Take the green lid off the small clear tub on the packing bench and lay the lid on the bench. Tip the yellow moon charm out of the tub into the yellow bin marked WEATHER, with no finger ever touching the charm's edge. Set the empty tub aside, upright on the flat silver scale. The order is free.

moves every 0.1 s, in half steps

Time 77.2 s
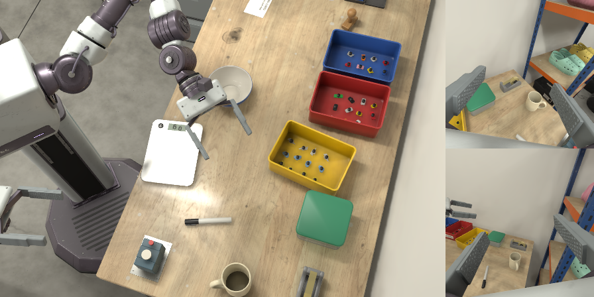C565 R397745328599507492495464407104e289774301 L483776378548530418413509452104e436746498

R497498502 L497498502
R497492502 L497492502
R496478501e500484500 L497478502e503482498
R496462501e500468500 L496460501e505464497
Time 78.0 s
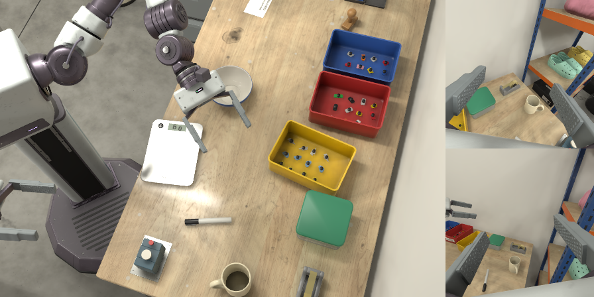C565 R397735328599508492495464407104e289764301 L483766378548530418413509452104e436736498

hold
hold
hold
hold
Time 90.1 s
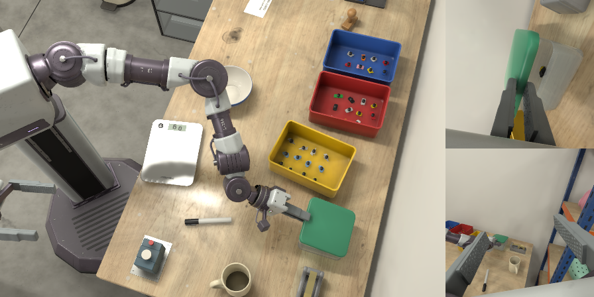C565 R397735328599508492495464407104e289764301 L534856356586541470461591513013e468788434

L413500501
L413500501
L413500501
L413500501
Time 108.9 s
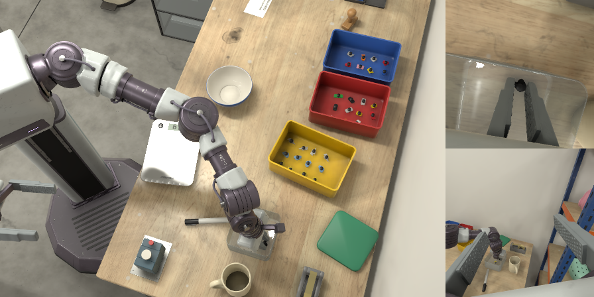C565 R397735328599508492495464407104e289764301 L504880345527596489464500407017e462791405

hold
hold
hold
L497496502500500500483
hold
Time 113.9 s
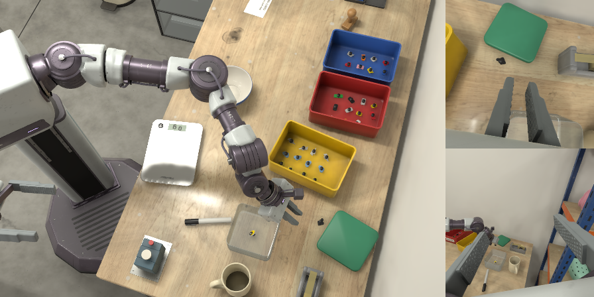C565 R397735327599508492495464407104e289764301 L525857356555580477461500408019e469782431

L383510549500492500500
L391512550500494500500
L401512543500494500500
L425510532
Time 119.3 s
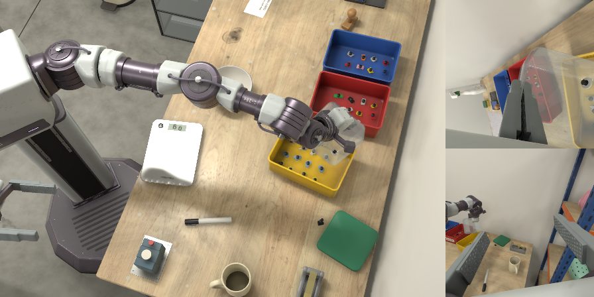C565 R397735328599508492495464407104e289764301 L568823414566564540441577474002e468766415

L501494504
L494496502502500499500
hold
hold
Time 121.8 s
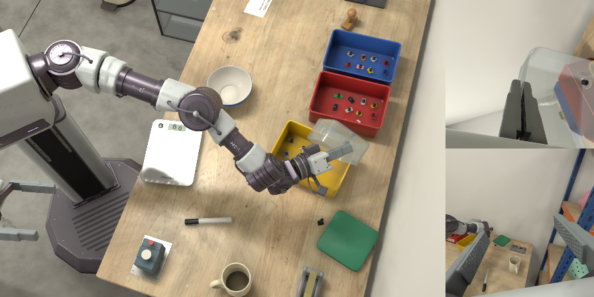C565 R397735328599508492495464407104e289764301 L566826398592502538477583551002e465781408

L476498475522508483500
L476498480520506484500
L476498480520504484500
L478498481519504485500
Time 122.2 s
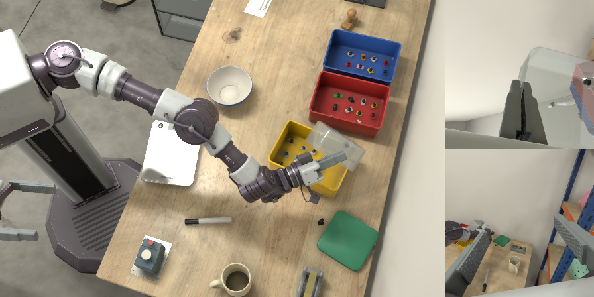C565 R397735328599508492495464407104e289764301 L562826393593486533489577563002e462788403

L479498483515506487500
L482498488512504489500
L487498495507502493500
L491496497
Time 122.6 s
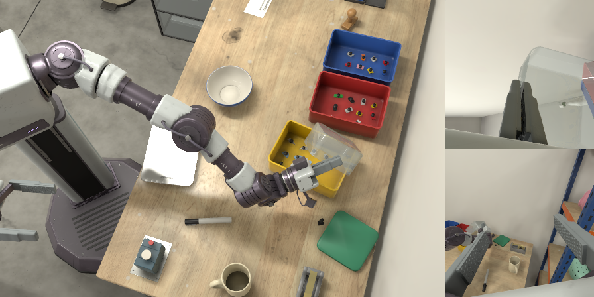C565 R397735328599508492495464407104e289764301 L560827390593478530495572569002e459793400

hold
hold
hold
hold
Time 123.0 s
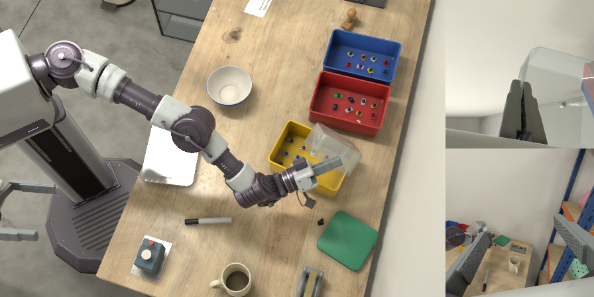C565 R397735328599508492495464407104e289764301 L560827390593478530495573569002e459793400

hold
L498496501
hold
hold
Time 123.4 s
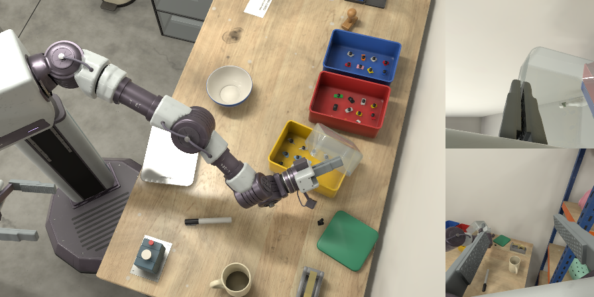C565 R397735328599508492495464407104e289764301 L560827390593478530495573569002e459794400

hold
L496492505497500507500
L495488506493502515500e523456526
L493482507484504526500e539422553
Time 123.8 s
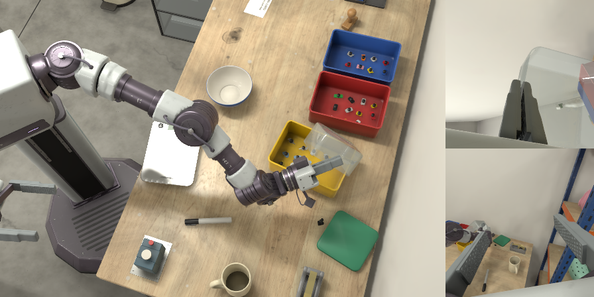C565 R397735327599508492495464407104e289764301 L560826390595486529491574566002e461789402

L491476508478504535500
L490474510473506543500
L488478508472506548500e525422590
L489484505471506549500
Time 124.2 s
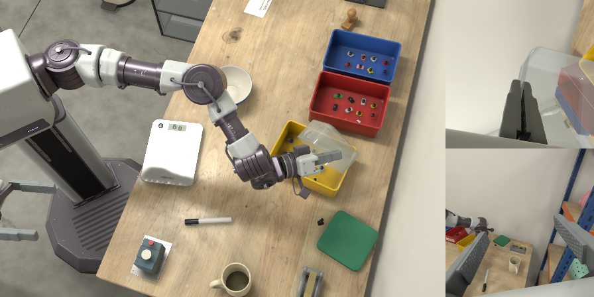C565 R397735328599508492495464407104e289764301 L558822392595520526469579552002e469771419

L488490503471506549500
L486500500470508548500
L484506499471508546500
L484510499472506548500
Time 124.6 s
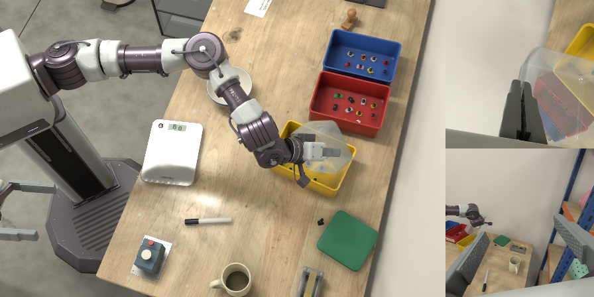C565 R397735328599508492495464407104e289764301 L556823392583554513446575538002e470763434

L483508500472506548500
L482506498471506546500
L482504498473506543500
L484502499480504531500
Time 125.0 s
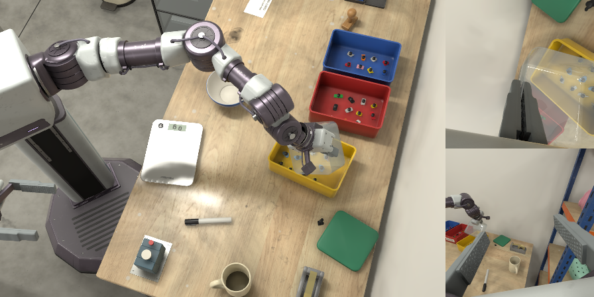C565 R397735328599508492495464407104e289764301 L554825391563578498426561528002e470761439

L488500501486504522500
L493498500
L496496501498500504500
hold
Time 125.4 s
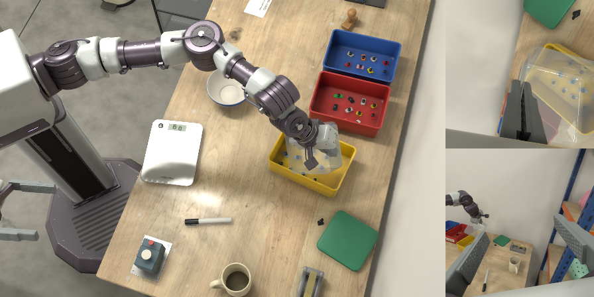C565 R397735328599508492495464407104e289764301 L553825391557582493422557526002e470760439

hold
hold
L484498499498502504500
L470502492494504509500
L450504483488504518500
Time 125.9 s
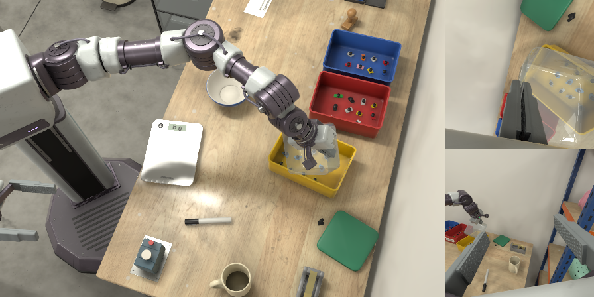C565 R397735327599508492495464407104e289764301 L551825390555583491421555526002e470760440

L431506474482506527500
L410508465478510535500
L394512461475512541500
L382514459472512544500e498504526
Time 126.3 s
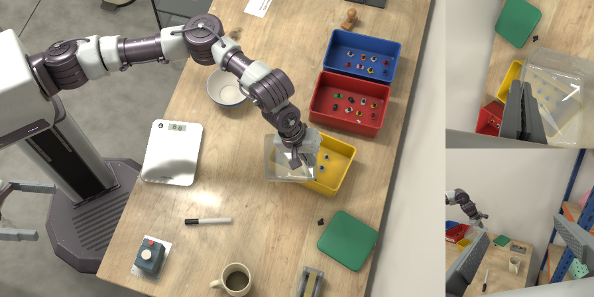C565 R397735328599508492495464407104e289764301 L534828383535591476412540524002e469761445

L381514465472512544500
L379520476474512540500
L381528492478510535500
L380538509482508527500
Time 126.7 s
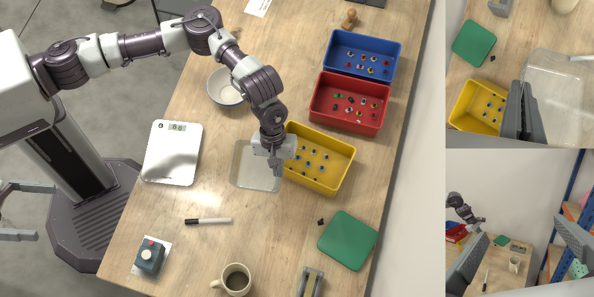C565 R397735327599508492495464407104e289764301 L511832378508591459405520525002e468765455

L381546521486506522500
L379552529490506517500
L378554535490504514500
L380556537490504514500
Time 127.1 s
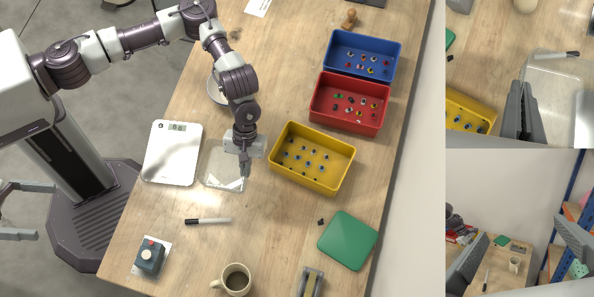C565 R397735328599508492495464407104e289764301 L488843383496587451404511527002e463771471

L381558538490504514500
L382556540490504514500e467518559
L384556543492504513500e467520554
L390552549493504512500
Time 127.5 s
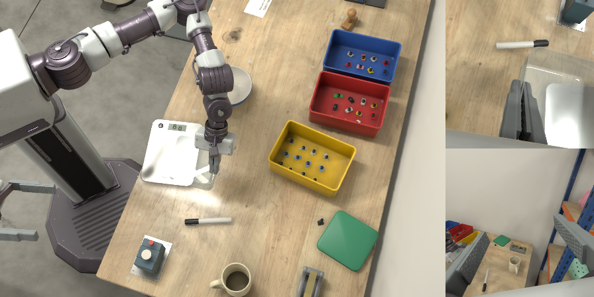C565 R397735328599508492495464407104e289764301 L465855390488584447404504529002e456774485

L398550556494502509500
L413544557496502508500
L432538554e467510540
L455530543e474508530
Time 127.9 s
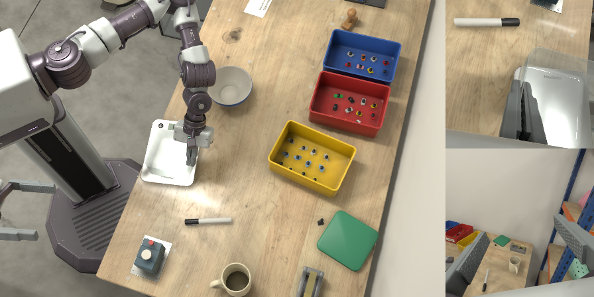C565 R397735328599508492495464407104e289764301 L447864401483581444405500530002e448776494

L472522529
L484516516
L495510506
hold
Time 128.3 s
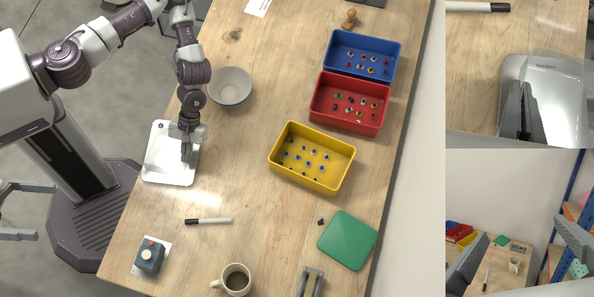C565 R397735328599508492495464407104e289764301 L444868405482581444405500530002e446776497

hold
hold
hold
hold
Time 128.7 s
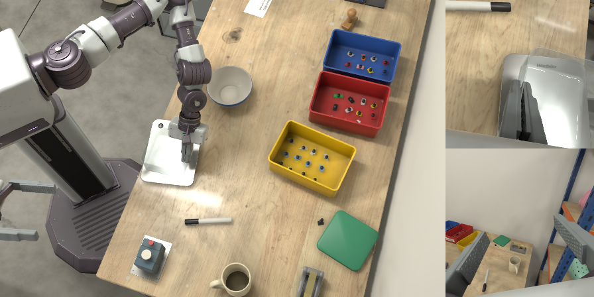C565 R397735328599508492495464407104e289764301 L444868405482581444405500530002e446776497

L497498499
L499500498
hold
hold
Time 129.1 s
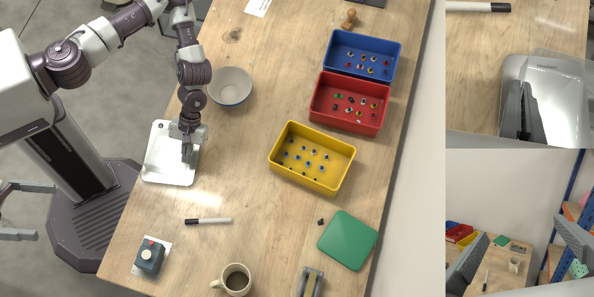C565 R397735328599508492495464407104e289764301 L444868404482581444405500530002e447776496

hold
L497500502500500500534
hold
hold
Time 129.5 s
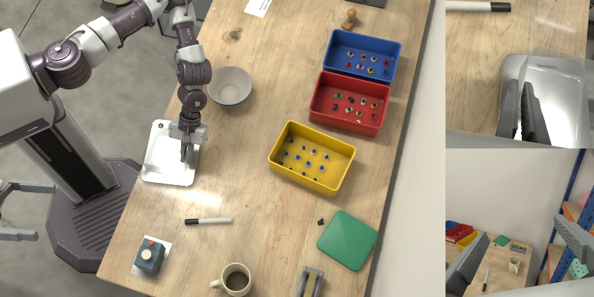C565 R397735328599508492495464407104e289764301 L444869405482581444405500530011e447776496

hold
hold
hold
hold
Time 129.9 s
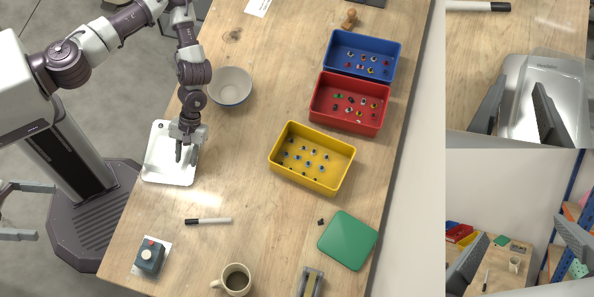C565 R397735328599508492495464407104e289764301 L444869405482581444405500530040e447776496

hold
L499492503
L500484507
L504468517
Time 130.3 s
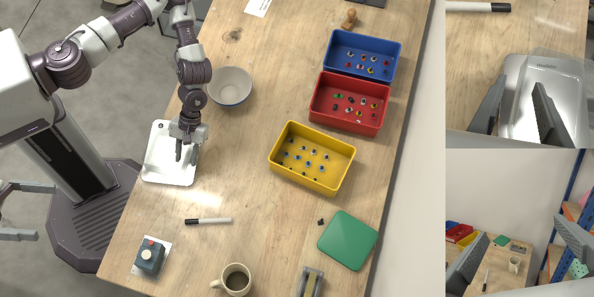C565 R397735328599508492495464407104e289764301 L444867405482581444405500530040e446776497

L508450529
L516434540
L527426550e455480541
L535426554
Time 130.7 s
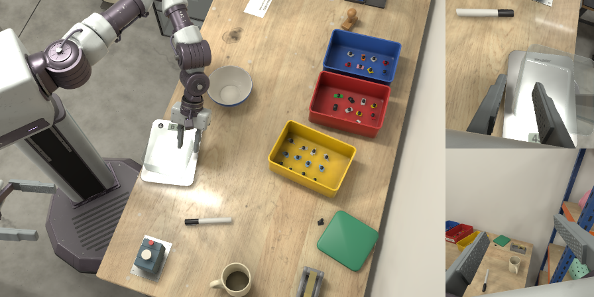C565 R397735328599508492495464407104e289764301 L448855413482581444405500530040e438772505

L541428557
L536440548
L527456535
L515474521
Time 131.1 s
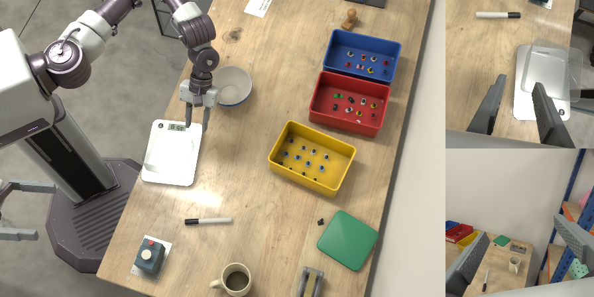C565 R397735328599508492495464407104e289764301 L455843422482581444405500530040e431767510

hold
hold
hold
hold
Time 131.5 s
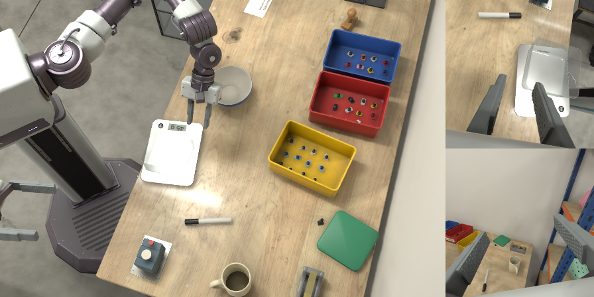C565 R397735328599508492495464407104e289764301 L456842424482581444405500530040e431766510

hold
hold
hold
hold
